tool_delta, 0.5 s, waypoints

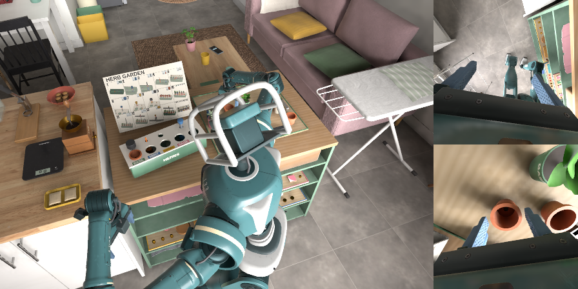R 51 1113 1276, 0 100 0, 95 0 -32, 72. L -311 879 405, 0 100 0, 31 0 95, 110. Base. Camera 1174, -1 75 67, 100 2 0

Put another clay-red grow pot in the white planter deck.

R499500500500500500481 L500500500
